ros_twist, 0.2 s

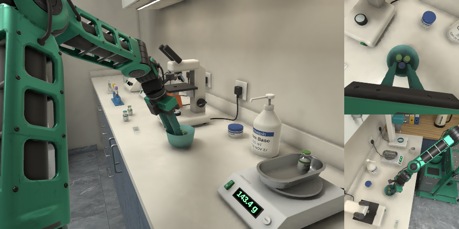R 648 516 61, 38 13 -92, 31 -95 0, 35. Camera 351 -238 412, 34 88 -32, 93 -37 -4

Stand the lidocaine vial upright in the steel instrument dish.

twist: {linear: {x: 0.001, y: 0.000, z: 0.001}, angular: {x: 0.00, y: -0.01, z: -0.01}}
gripper: {position: 0.000}
